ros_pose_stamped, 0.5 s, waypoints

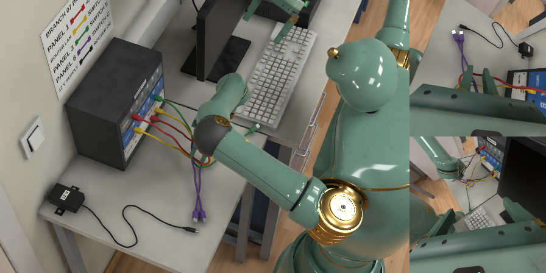R 418 -276 307, 30 67 -67, 91 -41 0, 110. L 461 67 114, 21 62 -76, 95 5 30, 22. Base. Camera 72 947 1526, 23 -54 -81, -92 -40 1
right_pose: {position: {x: 0.4182, y: -0.2765, z: 0.3072}, orientation: {x: -0.770, y: -0.495, z: -0.339, w: 0.220}}
right_gripper: {position: 0.1100}
left_pose: {position: {x: 0.4606, y: 0.0675, z: 0.1140}, orientation: {x: -0.612, y: -0.711, z: -0.322, w: 0.131}}
left_gripper: {position: 0.0223}
base: {forward: 0.0000, left: 0.0000, turn_left: 0.000}

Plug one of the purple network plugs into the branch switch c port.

right_pose: {position: {x: 0.4183, y: -0.2766, z: 0.3071}, orientation: {x: -0.770, y: -0.495, z: -0.338, w: 0.220}}
left_pose: {position: {x: 0.4108, y: 0.1203, z: 0.0738}, orientation: {x: -0.392, y: -0.842, z: -0.315, w: 0.195}}
base: {forward: -0.0001, left: 0.0000, turn_left: 0.000}
